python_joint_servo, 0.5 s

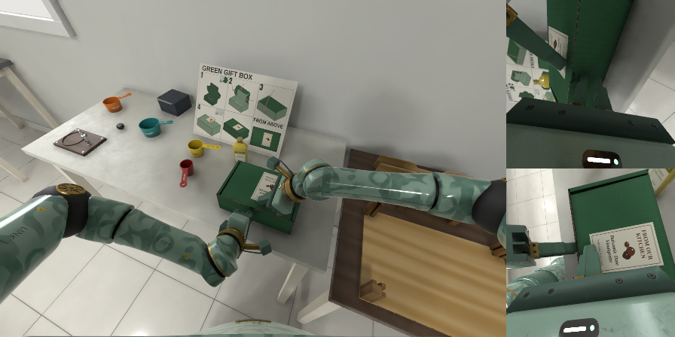R joints 65 36 -92 104 70 -47 17, 442 -26 958, 25 57 -79, 93 -37 3, 0. L joints 63 21 -118 110 12 -86 40, 408 12 916, 77 -30 -56, -52 21 -83, 13. Torso joints 441. Base. Head 0 49. Camera 113 0 1475, 66 0 -75, 0 -100 0
right.servo_j([1.138, 0.625, -1.610, 1.818, 1.224, -0.815, 0.305])
right.gripper.move(0.000)
left.servo_j([1.098, 0.375, -2.060, 1.918, 0.211, -1.499, 0.695])
left.gripper.move(0.013)
torso.move(0.441)
base.move(0.000, 0.000, 0.000)
head.move(0.002, 0.850)

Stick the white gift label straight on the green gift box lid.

right.servo_j([1.208, 0.725, -1.595, 1.953, 1.307, -0.878, 0.333])
right.gripper.move(0.014)
left.servo_j([1.128, 0.466, -2.065, 2.016, 0.202, -1.501, 0.680])
left.gripper.move(0.019)
